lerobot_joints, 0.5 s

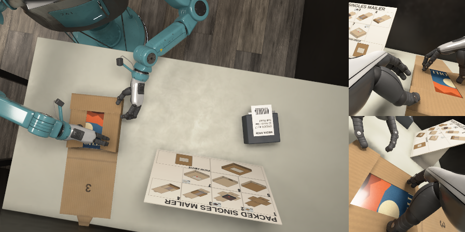R joints 90 31 -70 85 78 -64 0, 620 -86 45, 2 2 -100, 63 78 3, 96, tips 16 -8 122, 21 106 124, 4 107 125. L joints 52 41 -51 123 21 -47 96, 559 48 57, 25 -78 -57, -97 -15 -21, 44, tips 15 -18 124, 21 -77 125, 4 -77 125. Torso joints 199. Base. Camera 723 209 1160, -7 2 -100, 29 96 0
{"right_j1.pos": 90.2, "right_j2.pos": 31.2, "right_j3.pos": -69.8, "right_j4.pos": 85.3, "right_j5.pos": 77.6, "right_j6.pos": -63.7, "right_j7.pos": -0.3, "right_grip.pos": 100, "right_thumb_x.pos": 16.4, "right_thumb_y.pos": -7.9, "right_thumb_z.pos": 121.9, "right_index_x.pos": 21.3, "right_index_y.pos": 105.6, "right_index_z.pos": 124.3, "right_middle_x.pos": 3.9, "right_middle_y.pos": 106.8, "right_middle_z.pos": 124.9, "left_j1.pos": 52.3, "left_j2.pos": 41.2, "left_j3.pos": -50.9, "left_j4.pos": 122.6, "left_j5.pos": 20.6, "left_j6.pos": -47.0, "left_j7.pos": 96.0, "left_grip.pos": 46, "left_thumb_x.pos": 14.5, "left_thumb_y.pos": -17.5, "left_thumb_z.pos": 124.4, "left_index_x.pos": 21.3, "left_index_y.pos": -76.7, "left_index_z.pos": 125.2, "left_middle_x.pos": 4.4, "left_middle_y.pos": -76.5, "left_middle_z.pos": 125.2, "t1.pos": 198.7, "forward.pos": 0.0, "left.pos": 0.0, "turn_left.pos": 0.0}

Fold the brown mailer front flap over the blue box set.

{"right_j1.pos": 90.0, "right_j2.pos": 31.1, "right_j3.pos": -70.1, "right_j4.pos": 84.8, "right_j5.pos": 77.5, "right_j6.pos": -63.9, "right_j7.pos": -0.5, "right_grip.pos": 100, "right_thumb_x.pos": 15.6, "right_thumb_y.pos": -7.9, "right_thumb_z.pos": 121.9, "right_index_x.pos": 21.2, "right_index_y.pos": 105.0, "right_index_z.pos": 124.5, "right_middle_x.pos": 4.3, "right_middle_y.pos": 103.5, "right_middle_z.pos": 125.8, "left_j1.pos": 52.1, "left_j2.pos": 41.2, "left_j3.pos": -51.1, "left_j4.pos": 122.1, "left_j5.pos": 20.1, "left_j6.pos": -46.5, "left_j7.pos": 95.7, "left_grip.pos": 47, "left_thumb_x.pos": 9.2, "left_thumb_y.pos": -16.9, "left_thumb_z.pos": 123.7, "left_index_x.pos": 21.3, "left_index_y.pos": -77.1, "left_index_z.pos": 125.1, "left_middle_x.pos": 4.4, "left_middle_y.pos": -75.9, "left_middle_z.pos": 125.4, "t1.pos": 198.3, "forward.pos": 0.0, "left.pos": 0.0, "turn_left.pos": 0.0}
